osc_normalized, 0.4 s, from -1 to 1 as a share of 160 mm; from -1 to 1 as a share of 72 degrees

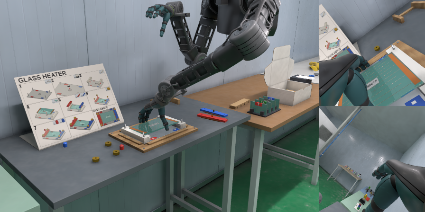R 419 42 449, 46 54 -70, 44 54 71, 96, tips 15 -12 123, 21 106 124, 4 106 125, -13 107 122. L 461 173 38, -1 0 -100, -49 87 0, 96, tips 15 23 117, 21 -116 118, 4 -117 119, -13 -117 115. Base. Camera 746 1420 546, -22 -92 -31, -97 24 0

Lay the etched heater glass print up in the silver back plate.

[0.000, 0.000, 0.000, 0.000, 0.000, 0.000, -1.00, 0.000, 0.000, 0.000, 0.000, 0.000, 0.000, 0.000, 0.000, 0.000, 0.000, 0.000, 0.000, 0.003, -0.004, 0.008, 0.003, -0.004, 0.000, -1.00, -0.004, -0.040, 0.029, 0.000, 0.049, 0.034, 0.000, 0.056, 0.031, 0.000, 0.056, 0.031, 0.000, 0.000, 0.000]
